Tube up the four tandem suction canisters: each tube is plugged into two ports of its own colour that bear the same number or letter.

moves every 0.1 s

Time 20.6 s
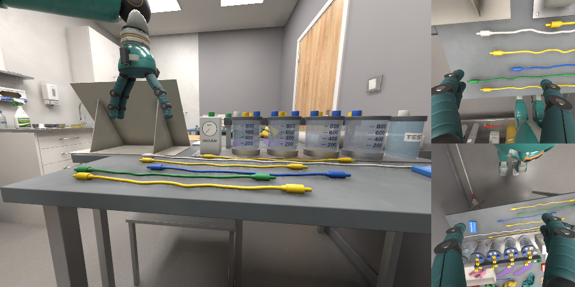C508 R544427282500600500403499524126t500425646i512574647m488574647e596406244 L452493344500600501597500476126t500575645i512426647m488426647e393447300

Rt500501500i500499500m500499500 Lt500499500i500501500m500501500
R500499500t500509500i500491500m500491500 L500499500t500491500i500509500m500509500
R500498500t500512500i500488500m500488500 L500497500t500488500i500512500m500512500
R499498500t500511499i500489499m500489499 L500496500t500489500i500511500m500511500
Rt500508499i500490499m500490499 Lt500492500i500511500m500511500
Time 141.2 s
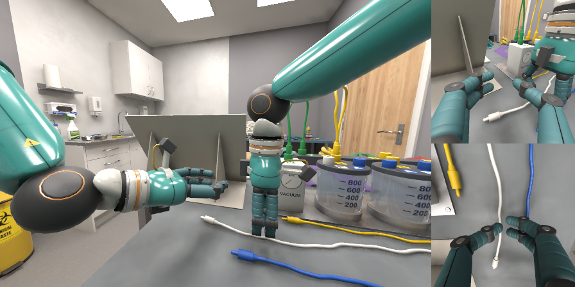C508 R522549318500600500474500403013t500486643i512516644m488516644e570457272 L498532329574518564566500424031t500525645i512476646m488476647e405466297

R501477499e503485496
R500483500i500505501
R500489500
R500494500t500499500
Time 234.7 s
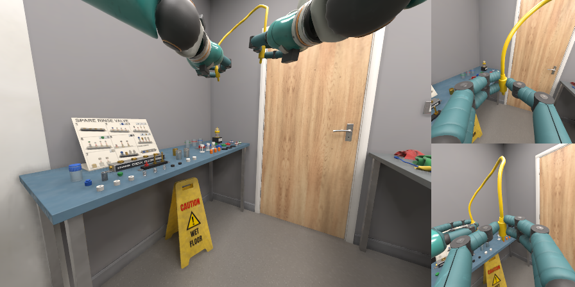C508 R530452351484478596599503517007t500486644i512508646m488511645e594437254 L500458373528497596596496472006t500512645i512489646m488488647e417436293

B486480502
B484478502
B483476503
B482475503
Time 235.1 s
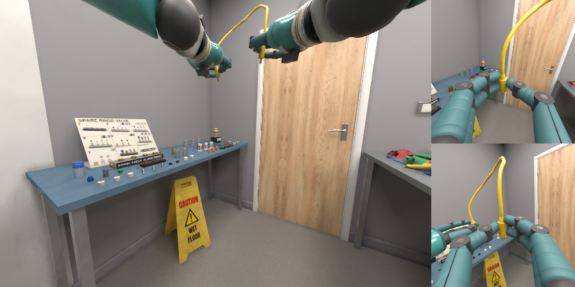C508 R530452351484478596599503517007t500486644i512508646m488511645e594437254 L500458373528497596596496472006t500512645i512489646m488488647e417436294

B482473503
B481472503
B479471503
B478469503
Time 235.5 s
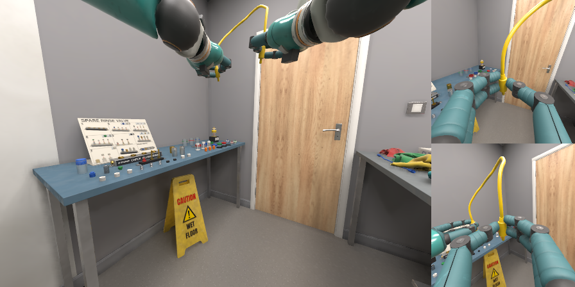C508 R530453351484478596599503517007t500486644i512508646m488511645e594437255 L500458373528498596596496472006t500512645i512489646m488488647e417436294

B478468503
B477467504
B476466504
B476465504
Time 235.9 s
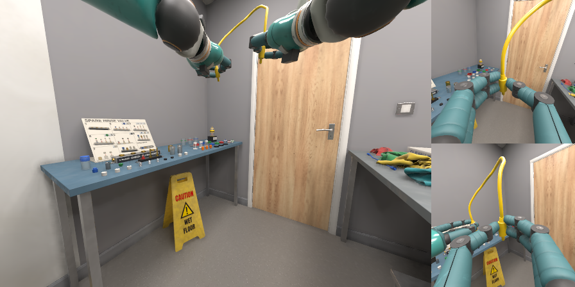C508 R530453351484478596599503517007t500486644i512508646m488511645e593437255 L500458373528498596596496472006t500512645i512489646m488488647e417436294

B475464503
B474463504
B474463504
B474462504
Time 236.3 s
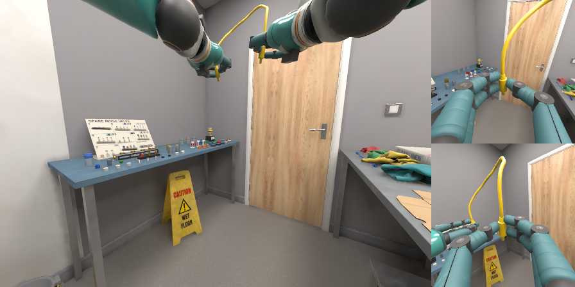C508 R530452351484478596599503517007t500486644i512508646m488511645e593437255 L500458373528497596596496472006t500512645i512489646m488488647e416436294

B473461504
B472461504
B472461504
B472460504
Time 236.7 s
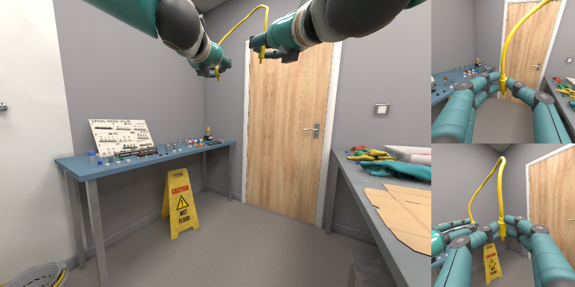C508 R530452351484478596599503517007t500486644i512508646m488511645e593437255 L500458373528497596596496472006t500512645i512489646m488488647e416436294

B472459505
B472459505
B472459504
B472460504
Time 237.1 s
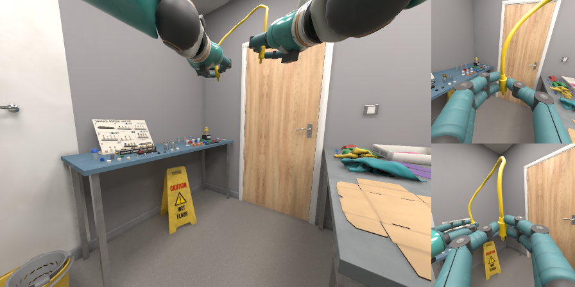C508 R530452351484478596599503517007t500486644i512508646m488511645e593437255 L500458373528497596596496472006t500512645i512489646m488488647e416436294

B472460504
B472460504
B472460504
B472460505
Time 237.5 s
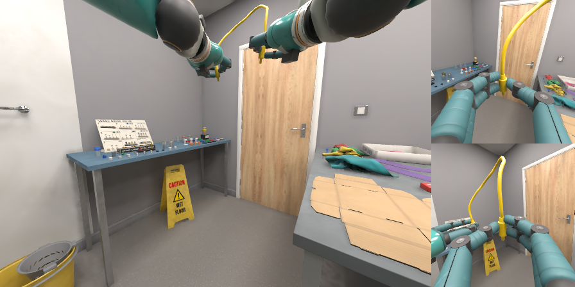C508 R530453351484478596599503517007t500486644i512508646m488511645e593437255 L500458373528497596596496472006t500512645i512489646m488488647e416436294

B473461505
B473461504
B474462504
B474463504
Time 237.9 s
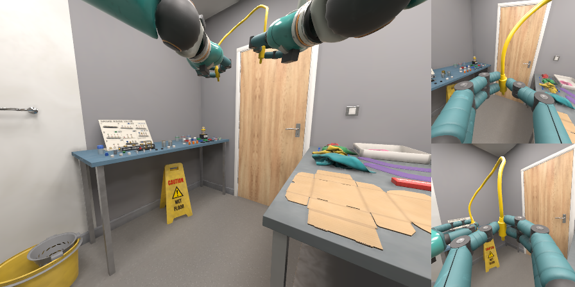C508 R530452351484478596599503517007t500486644i512508646m488511645e593437255 L500458373528497596596496472006t500512645i512489646m488488647e416436294

B474463504
B475464504
B476465504
B476466503
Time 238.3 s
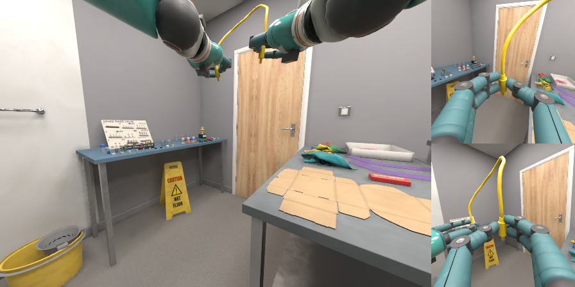C508 R530452351484478596599503517007t500486644i512508646m488511645e593437255 L500458373528497596596496472006t500512645i512489646m488488647e416436294

B477467503
B478468503
B479470504
B480471503
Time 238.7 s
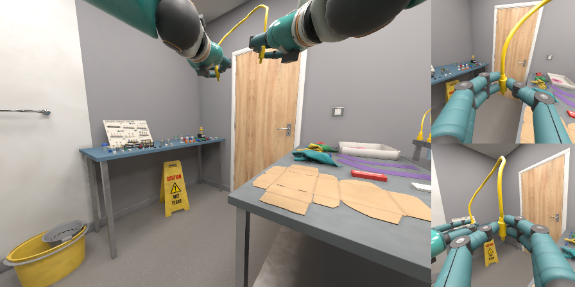C508 R530452351484478596599503517007t500486644i512508646m488511645e593437255 L500458373527497596596496472006t500512645i512489646m488488647e417436294

B480472503
B481473503
B482475503
B484477502
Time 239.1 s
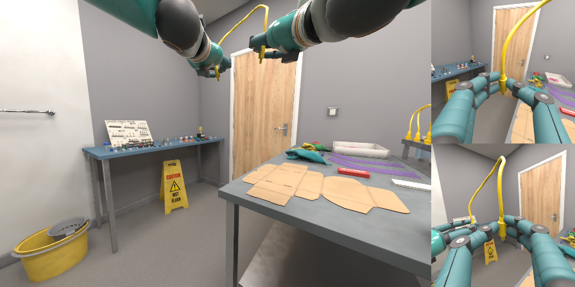C508 R530452351484478596599503517007t500486644i512508646m488511645e594437255 L500458373528497596596496472006t500512645i512489646m488488647e417436294

B485478502
B486479502
B486481502
B487483502
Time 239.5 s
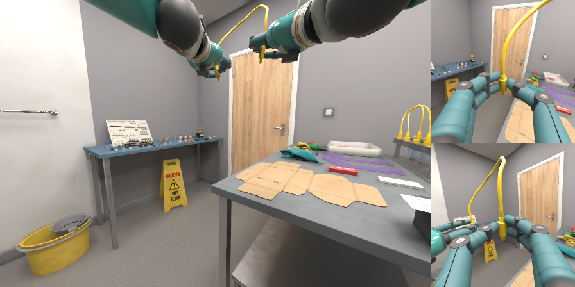C508 R530453351484478596599503517007t500486644i512508646m488511645e594437254 L500458373527497596596496472006t500512645i512489646m488488647e417436293

B489484502
B491486502
B492488501
B493490501
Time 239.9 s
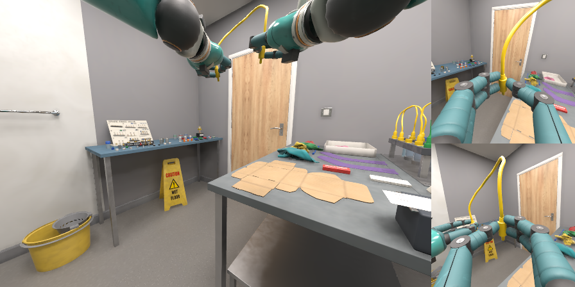C508 R530453351484478596599503517007t500486644i512508646m488511645e594437254 L500458373527498596596496472006t500512645i512489646m488488647e417436293

B494491501
B495493501
B496495500
hold
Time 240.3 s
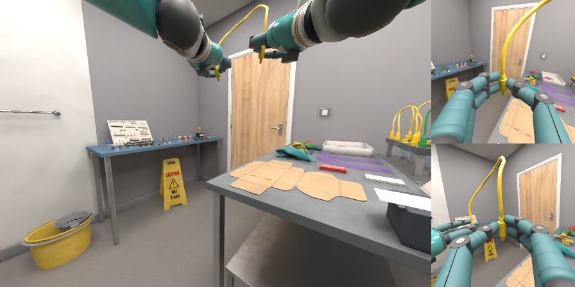C508 R530452351484478596599503517007t500486644i512508646m488511645e595437254 L500458373527497596596496472006t500512645i512489646m488488647e418436292

B499499500
hold
B500498501
B500496501
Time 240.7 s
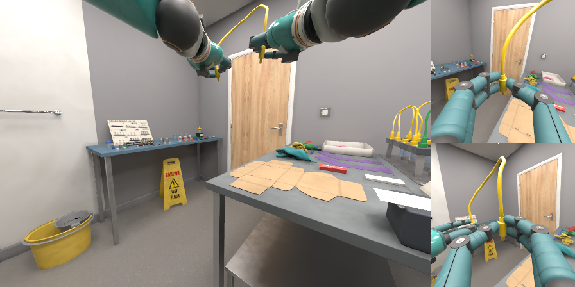C508 R530452351484478596599503517007t500486644i512508646m488511645e595437253 L500458373527497596596496472006t500512645i512489646m488488647e418436292

B499495500
B498494500
B498492500
B498491501
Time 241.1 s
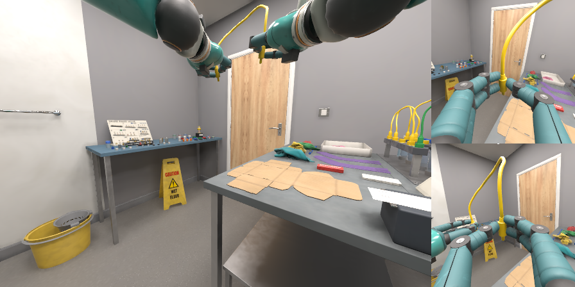C508 R530452351484478596599503517007t500486644i512508646m488511645e595437253 L500458373528497596596496472006t500512645i512489646m488488647e418436292

B498490501
B498489501
B497487501
B497486501
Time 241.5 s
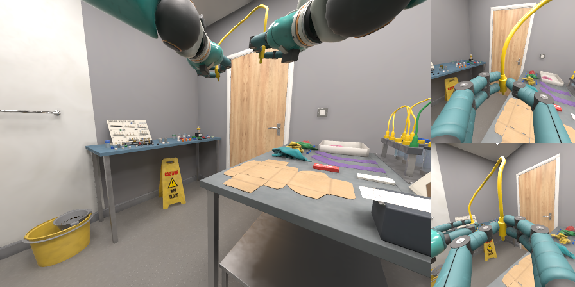C508 R530453351484478596599503517007t500486644i512508646m488511645e594437253 L500458373528497596596496472006t500512645i512489646m488488647e417436292

B497484501
B496483501
B496482501
B496481501
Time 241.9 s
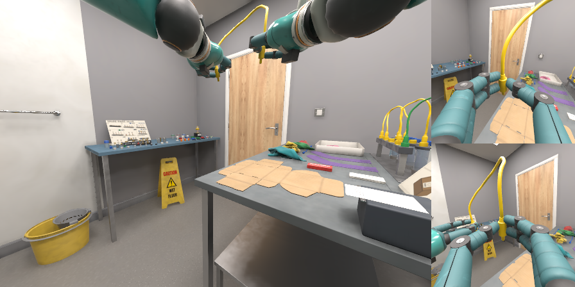C508 R530452351484478596599503517007t500486644i512508646m488511645e594437254 L500458373528497596596496472006t500512645i512489646m488488647e417436293

B496480501
B495479501
B495477502
B495476502
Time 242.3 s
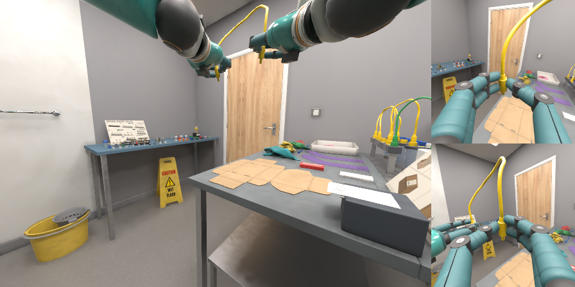C508 R530452351484478596599503517007t500486644i512508646m488511645e594437254 L500458373528497596596496472006t500512645i512489646m488488647e417436293

B495475502
B495474502
B494473502
B494472501
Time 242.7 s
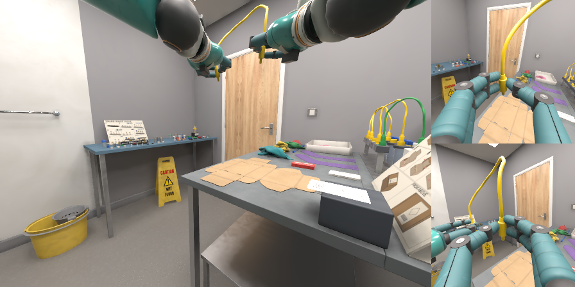C508 R530453351484478596599503517007t500486644i512508646m488511645e593437254 L500458373528497596596496472006t500512645i512489646m488488647e417436293

B494471502
B494470502
B493469502
B493468502
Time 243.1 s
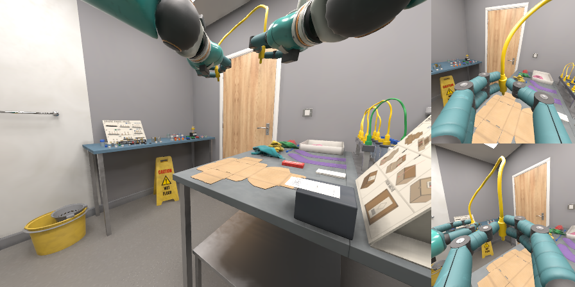C508 R530453351484478596599503517007t500486644i512508646m488511645e593437254 L500458373528497596596496472006t500512645i512489646m488488647e416436293

B493467502
B493466502
B493465502
B493465503
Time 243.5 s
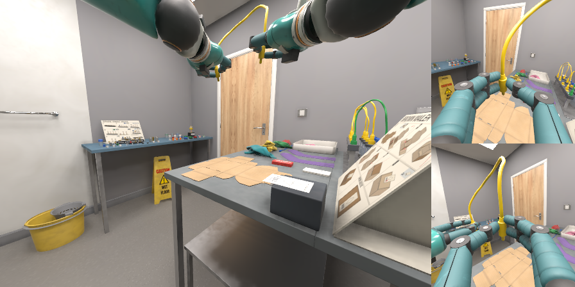C508 R530453351484478596599503517007t500486644i512508646m488511645e593437254 L500458373528497596596496472006t500512645i512489646m488488647e416436293

B492465503
B492464502
B492463502
B492462503
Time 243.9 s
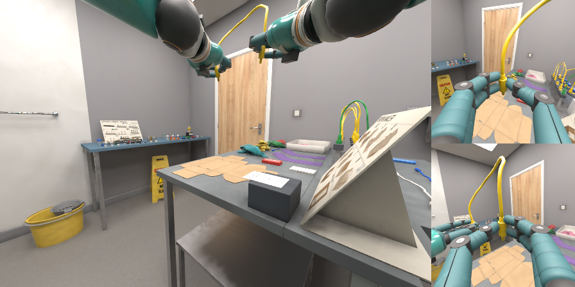C508 R530452351484478596599503517007t500486644i512508646m488511645e593437254 L500458373528497596596496472006t500512645i512489646m488488647e416436293

B492462503
B492461503
B492461502
B492461502
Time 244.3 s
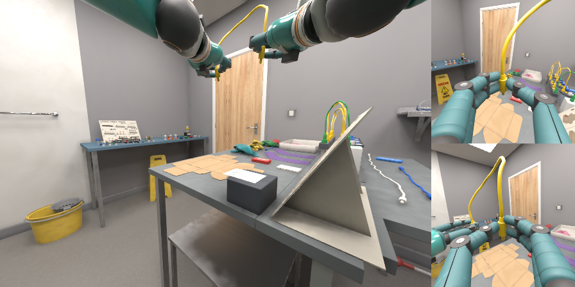C508 R530452351484478596599503517007t500486644i512508646m488511645e593437254 L500458373528497596596496472006t500512645i512489646m488488647e416436293

B491460503
B491460503
B492460503
B492459503
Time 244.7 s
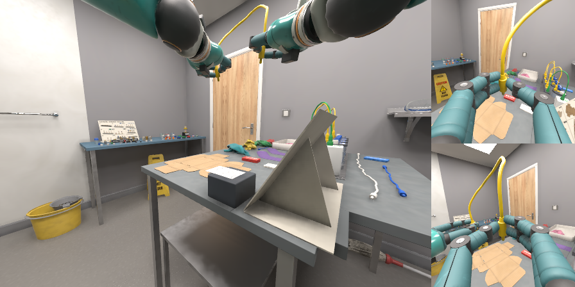C508 R530452351484478596599503517007t500486644i512508646m488511645e593437254 L500458373528497596596496472006t500512645i512489646m488488647e416436293

B491459503
B491459502
B491459502
B491459503
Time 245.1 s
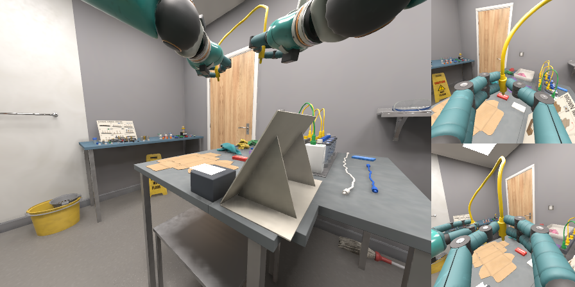C508 R530452351484478596599503517007t500486644i512508646m488511645e593437254 L500458373528497596596496472006t500512645i512489646m488488647e416436293

B492459503
B492459503
B491460503
B491459503
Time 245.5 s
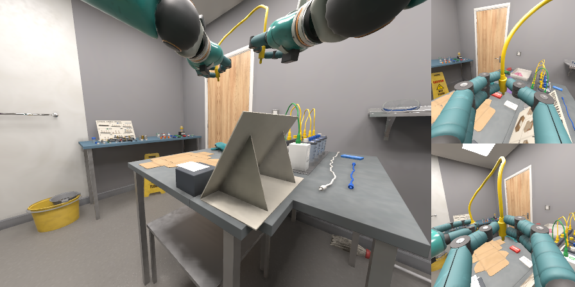C508 R530453351484478596599503517007t500486644i512508646m488511645e593437254 L500458373528498596596496472006t500512645i512489646m488488647e416436293

B491459502
B492460502
B492461503
B492461503
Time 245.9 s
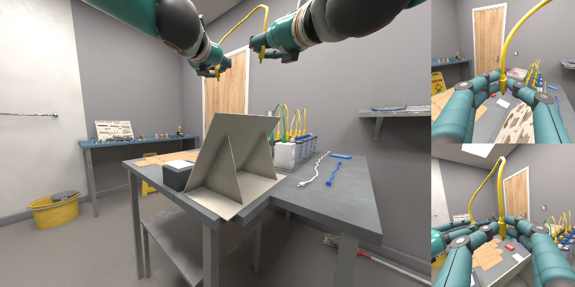C508 R530453351484478596599503517007t500486644i512508646m488511645e593437254 L500458373527497596596496472006t500512645i512489646m488488647e416436293

B491461503
B491461502
B492461502
B492462503
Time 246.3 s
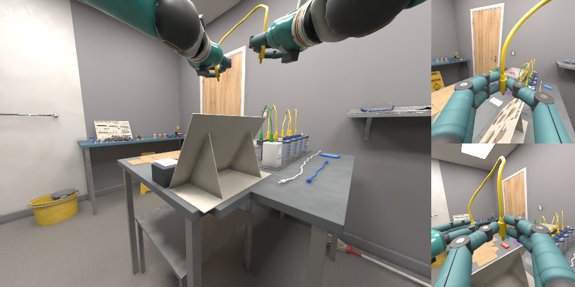C508 R530452351484478596599503517007t500486644i512508646m488511645e593437254 L500458373528497596596496472006t500512645i512489646m488488647e416436293

B492463503
B493464502
B493464502
B493465503
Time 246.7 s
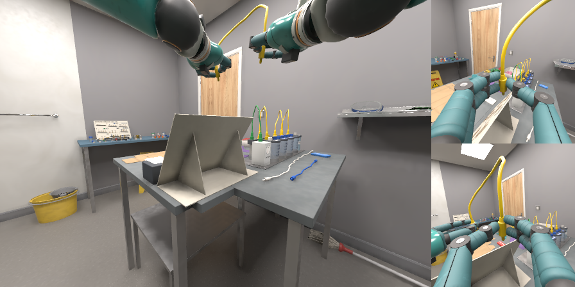C508 R530452351484478596599503517007t500486644i512508646m488511645e593437254 L500458373528497596596496472006t500512645i512489646m488488647e416436293

B492465503
B492466502
B493467502
B494468502
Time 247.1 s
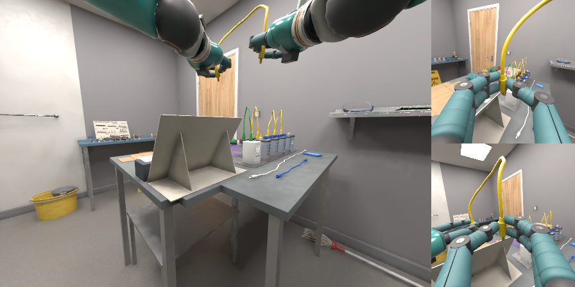C508 R530452351484478596599503517007t500486644i512508646m488511645e593437254 L500458373528497596596496472006t500512645i512489646m488488647e416436293

B494469502
B493470502
B493471502
B494471502
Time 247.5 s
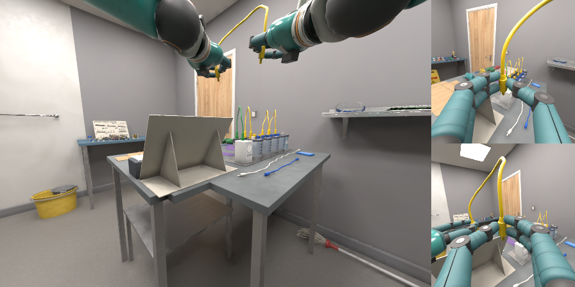C508 R530452351484478596599503517007t500486644i512508646m488511645e593437254 L500458373527497596596496472006t500512645i512489646m488488647e417436293

B495472502
B495474502
B494475501
B494476501
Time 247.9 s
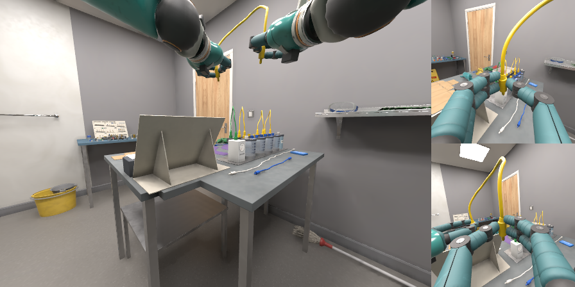C508 R530453351484478596599503517007t500486644i512508646m488511645e594437254 L500458373527498596596496472006t500512645i512489646m488488647e417436293

B495477502
B496478502
B496479501
B496481501
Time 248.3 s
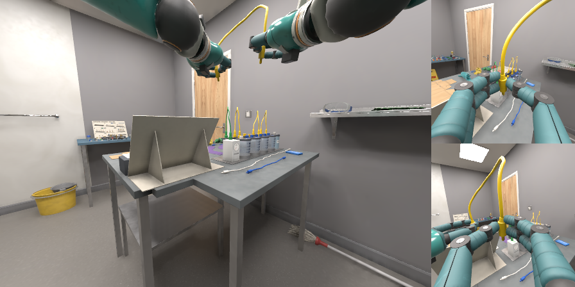C508 R530453351484478596599503517007t500486644i512508646m488511645e594437254 L500458373527498596596496472006t500512645i512489646m488488647e417436293

B496482501
B496483501
B497484501
B497486501
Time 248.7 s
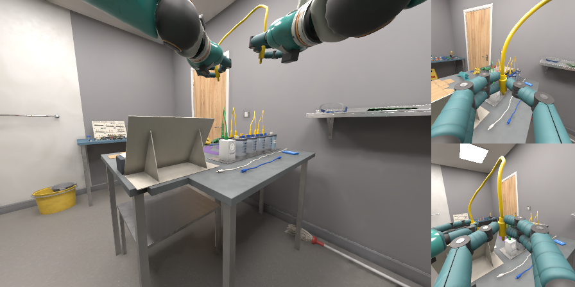C508 R530452351484478596599503517007t500486644i512508646m488511645e594437254 L500458373528497596596496472006t500512645i512489646m488488647e417436293

B497487501
B497488501
B498489501
B498491501
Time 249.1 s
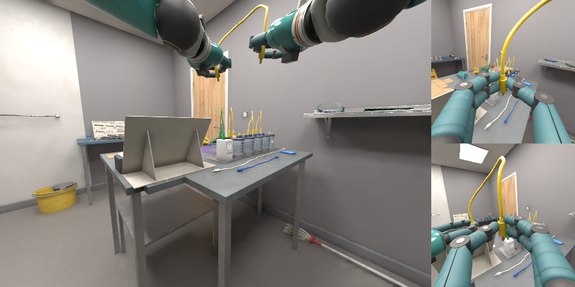C508 R530452351484478596599503517007t500486644i512508646m488511645e594437254 L500458373528497596596496472006t500512645i512489646m488488647e417436293

B498492501
B499494500
B499495500
B499496500
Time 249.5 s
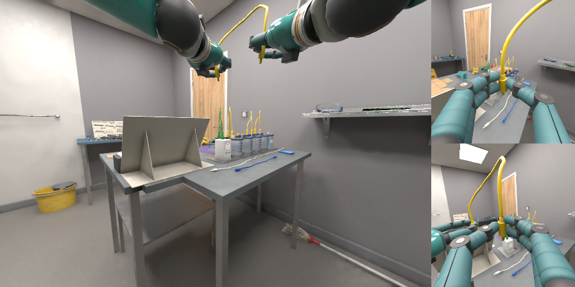C508 R530452351484478596599503517007t500486644i512508646m488511645e595437253 L500458373527497596596496472006t500512645i512489646m488488647e418436292

hold
hold
hold
hold
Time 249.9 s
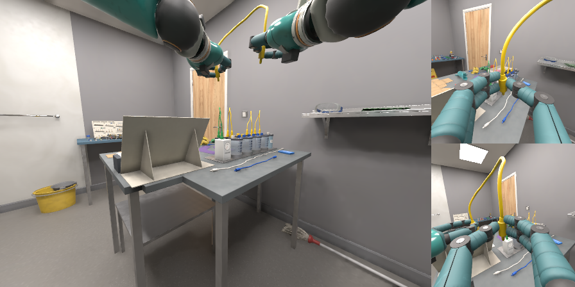C508 R530453351484478596599503517007t500486644i512508646m488511645e595437253 L500458373527497596596496472006t500512645i512489646m488488647e418436292

B501499500
B503497501
B505495503
B507493504
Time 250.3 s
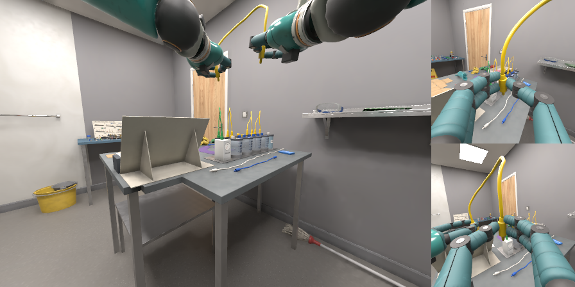C508 R530452351484478596599503517007t500486644i512508646m488511645e595437253 L500458373528497596596496472006t500512645i512489646m488488647e418436292

B509491504
B511489505
B514487507
B516485508
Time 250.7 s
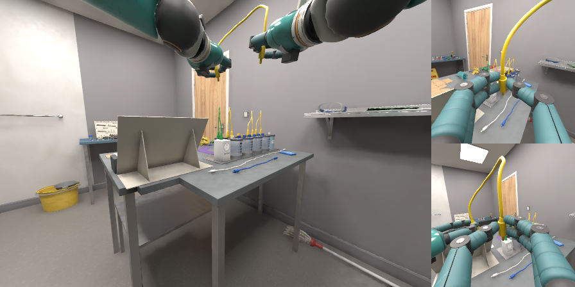C508 R530452351484478596599503517007t500486644i512508646m488511645e594437252 L500458373528497596596496472006t500512645i512489646m488488647e417436292

B518483509
B519482509
B521480510
B523478511
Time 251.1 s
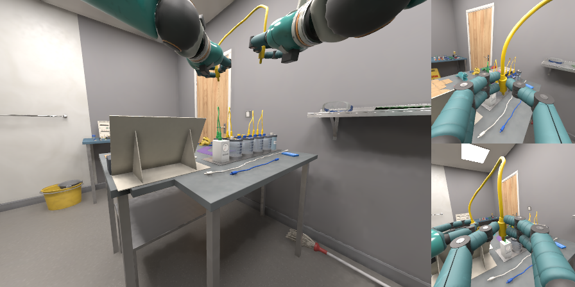C508 R530452351484478596599503517007t500486644i512508646m488511645e594437252 L500458373528497596596496472006t500512645i512489646m488488647e417436292

B525477512
B527475513
B529473514
B530472515
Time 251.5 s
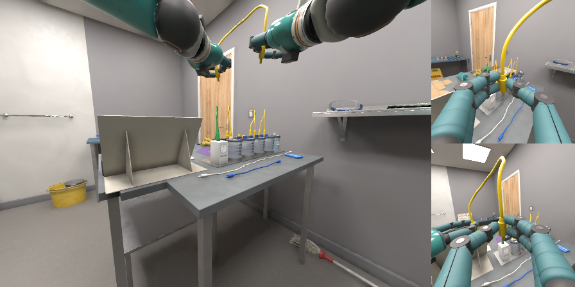C508 R530452351484478596599503517007t500486644i512508646m488511645e593437251 L500458373528497596596496472006t500512645i512489646m488488647e417436291

B531471515
B533469516
B534468517
B536467517
